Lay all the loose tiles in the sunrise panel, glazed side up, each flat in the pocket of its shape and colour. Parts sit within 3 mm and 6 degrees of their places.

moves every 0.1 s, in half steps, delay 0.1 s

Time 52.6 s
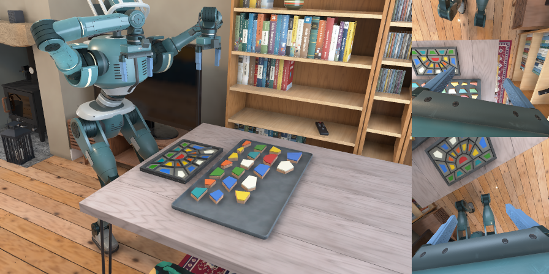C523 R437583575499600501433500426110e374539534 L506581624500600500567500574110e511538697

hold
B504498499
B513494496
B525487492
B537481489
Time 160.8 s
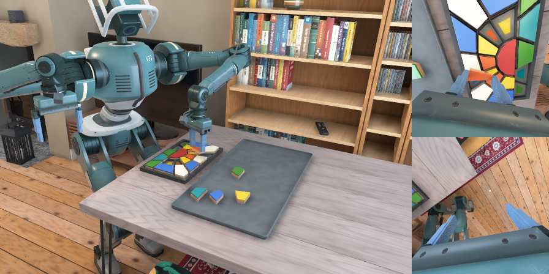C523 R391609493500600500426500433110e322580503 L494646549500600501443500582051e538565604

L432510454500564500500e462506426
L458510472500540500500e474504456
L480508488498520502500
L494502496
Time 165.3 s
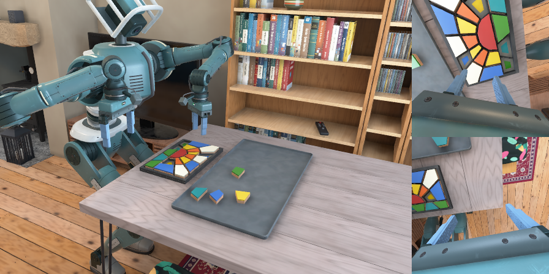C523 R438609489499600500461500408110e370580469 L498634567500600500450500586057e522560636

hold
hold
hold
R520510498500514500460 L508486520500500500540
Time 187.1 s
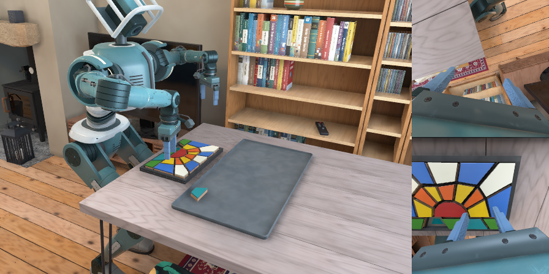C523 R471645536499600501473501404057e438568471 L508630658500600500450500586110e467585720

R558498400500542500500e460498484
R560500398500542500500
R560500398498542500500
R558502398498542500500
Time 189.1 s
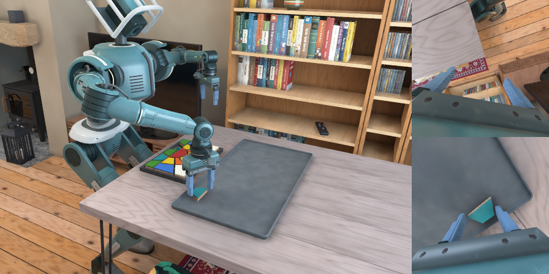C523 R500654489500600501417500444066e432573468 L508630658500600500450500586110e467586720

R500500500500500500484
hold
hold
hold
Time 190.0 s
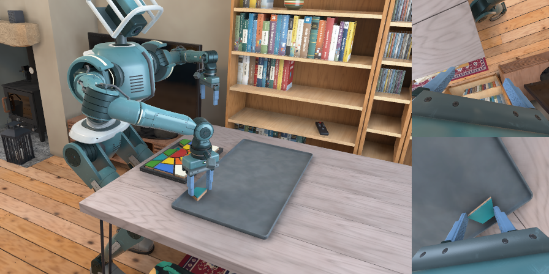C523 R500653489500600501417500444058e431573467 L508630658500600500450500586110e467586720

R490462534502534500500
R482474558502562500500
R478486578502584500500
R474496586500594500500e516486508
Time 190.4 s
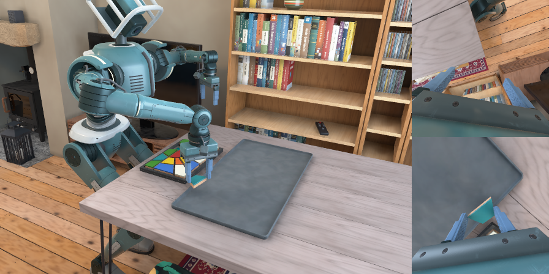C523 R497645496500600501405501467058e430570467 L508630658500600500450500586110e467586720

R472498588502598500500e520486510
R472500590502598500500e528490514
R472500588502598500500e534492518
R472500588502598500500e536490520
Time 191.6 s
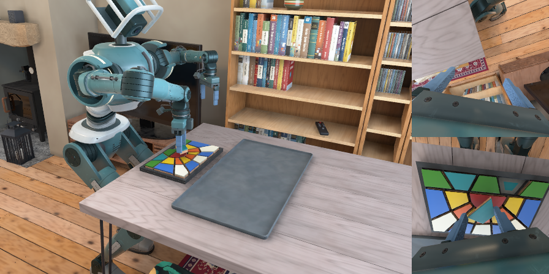C523 R479645553500600501525499597058e456565485 L508630658500600500450500586110e467585719

R474508582502590502500
R480512562502570502500
R486512540500546500500
R494508518500522500500
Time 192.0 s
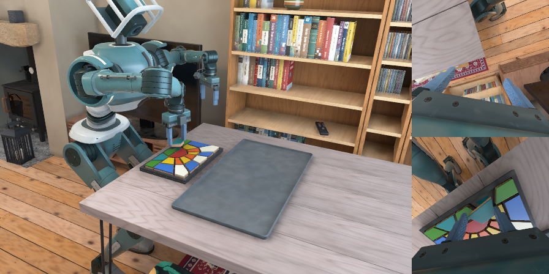C523 R473646570500600501577500564058e467567498 L508630658500600500450500586110e467585719

hold
hold
hold
R500510500
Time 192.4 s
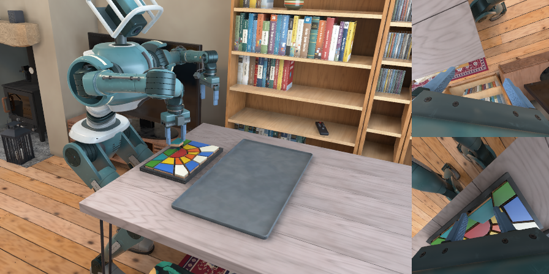C523 R473647572500600501583500556058e469568500 L508630658500600500450500586110e467586720

R500520500500500502500
R500522500
R500516500
R498510500
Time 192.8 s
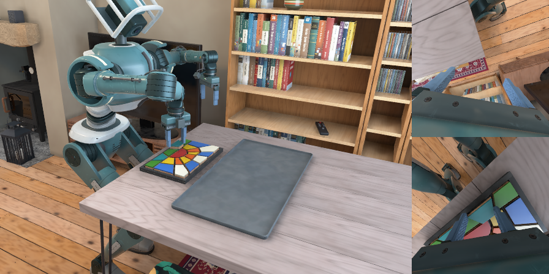C523 R473650572499600501583501556058e469570500 L508630658500600500450500586110e467586720

R500506500500500500510
R500502500500500500506
hold
hold
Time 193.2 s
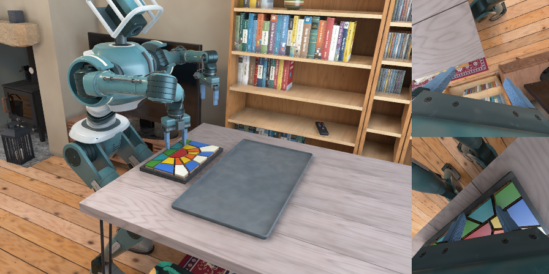C523 R473652572499600501583501556065e469571500 L508630658500600500450500586110e467585720

hold
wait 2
R500484500
R500468496
R496462480e482468478
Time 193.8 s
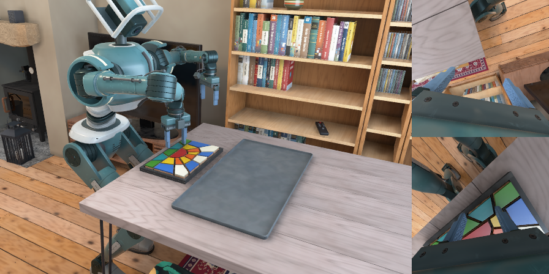C523 R473650572499600501583501556064e469571500 L508630658500600500450500586110e467586720

R494462460500500500540
R490460428500500500540
R486460400500500500540
R482462388500500500536
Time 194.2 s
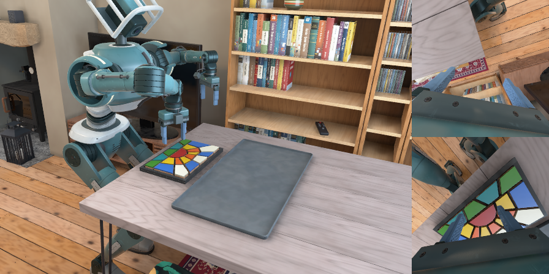C523 R471641560499600501583500556078e462564491 L508630658500600500450500586110e467586720

R482462388498500500500
R482462388e380488426
R484464386e372494437
R484476386e372508449
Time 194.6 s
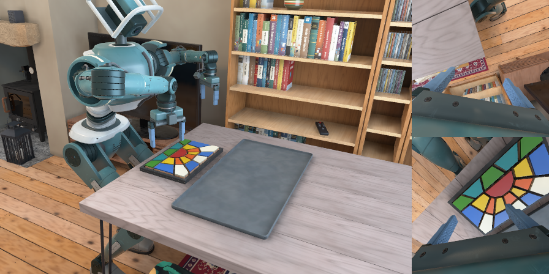C523 R467633536500600501583500556110e437561472 L508630658500600500450500586110e467586720

R484488388e380522462
R484498388e384528472
R484500392
R488502418
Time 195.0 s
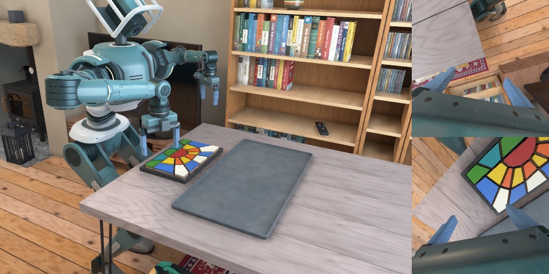C523 R464630512500600501583500556110e410565463 L508630658500600500450500586110e467585720

R494500448
R498500476
hold
hold
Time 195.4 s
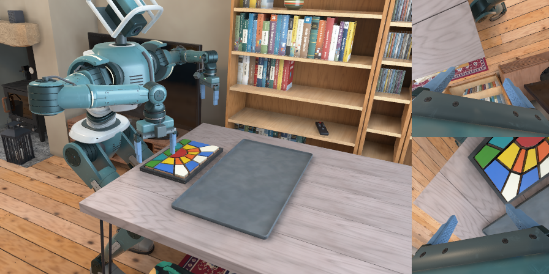C523 R463630502500600501583500556110e399569462 L508630658500600500450500586110e467585720

hold
hold
hold
hold
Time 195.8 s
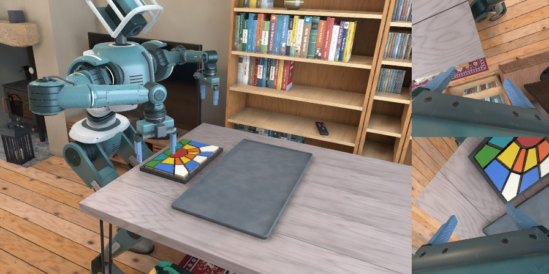C523 R463630502499600500583500556110e399569462 L508630658500600500450500586110e467585720

hold
hold
hold
hold
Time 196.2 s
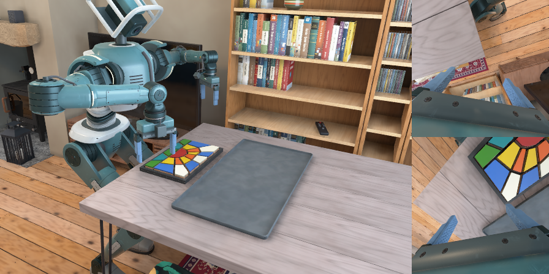C523 R463630502499600500583500556110e399569462 L508630658500600500450500586110e467585720

done
